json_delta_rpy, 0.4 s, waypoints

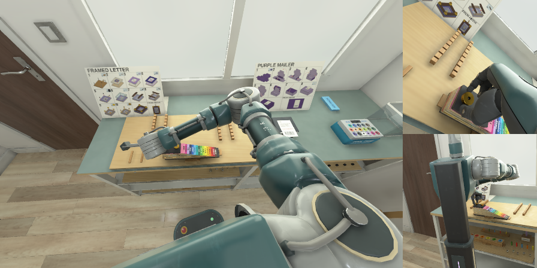R 473 48 895, 0 0 -100, 97 -25 0, 16, tips 14 26 124, 15 68 125, 7 45 69, -10 42 62, -21 40 56. Base. Head -18 56. Camera 121 -24 1467, 53 -17 -83, -31 -95 0

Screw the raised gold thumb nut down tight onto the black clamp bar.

{"arm": {"position": {"x": 0.1, "y": 0.0, "z": 0.1}, "grip": 0.06, "thumb": {"thumb_x": -17.4, "thumb_y": 7.7, "thumb_z": 0.2}, "index": {"index_x": 16.6, "index_y": -6.9, "index_z": 0.2}, "middle": {"middle_x": 0.0, "middle_y": 0.0, "middle_z": -0.5}, "ring": {"ring_x": 0.0, "ring_y": -0.1, "ring_z": 0.0}, "little": {"little_x": 0.4, "little_y": 0.1, "little_z": 0.1}}, "base": {"forward": 0.0, "left": 0.1, "turn_left": 0.0}}
